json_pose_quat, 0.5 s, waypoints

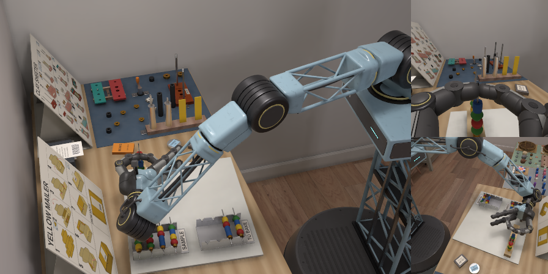R 848 -13 143, -10 -100 0, -99 10 -1, 0, tips 0 -12 158, 30 119 161, 0 6 160, -30 120 161. Camera 841 1237 1228, -12 -76 -63, -99 16 0
{"arm": {"position": [0.848, -0.013, 0.143], "rotation": [0.523, 0.473, -0.526, 0.476], "gripper": 0.000, "thumb": [0.000, -0.012, 0.158], "index": [0.030, 0.119, 0.161], "middle": [0.000, 0.006, 0.160], "ring": [-0.030, 0.120, 0.161]}}

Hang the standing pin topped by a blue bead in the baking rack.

{"arm": {"position": [0.847, -0.012, 0.161], "rotation": [0.524, 0.473, -0.529, 0.471], "thumb": [0.000, -0.009, 0.156], "index": [0.030, 0.105, 0.172], "middle": [0.000, 0.001, 0.157], "ring": [-0.030, 0.105, 0.171]}}
